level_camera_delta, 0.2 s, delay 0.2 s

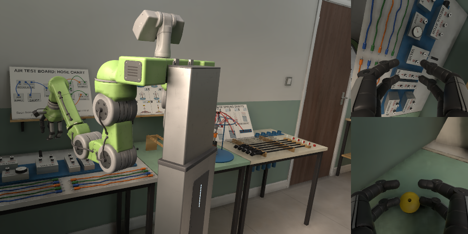R 118 620 2003, 31 47 83, 94 0 -35, 30, tips 18 -24 129, 18 22 129, -18 25 130, -18 -26 130. L -557 394 1216, -28 93 24, -71 -37 60, 40, tips 18 28 147, 18 -28 146, -18 -28 147, -18 28 146. Base. Camera 639, 2 22 98, 100 -7 0

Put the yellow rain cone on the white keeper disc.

R500498499500500500496t500502500i500498500m500495499r500504499 L500500500500500500500t500500500i500500500m500500500r500500500 B500500500
